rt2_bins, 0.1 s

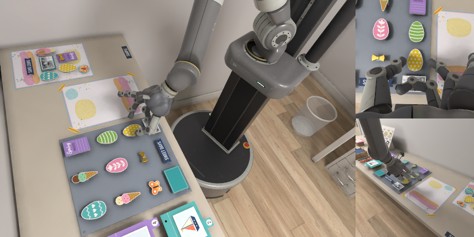R 570 -126 884, 51 -20 -84, -34 -94 2, 55, tips 0 -33 176, 30 126 155, 0 44 178, -30 -25 119. Camera 916 242 1631, -52 -31 -80, -69 70 18

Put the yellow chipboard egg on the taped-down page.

0 129 129 122 128 128 128 164 128 128 128 128 128 128 128 128 128 128 128 128
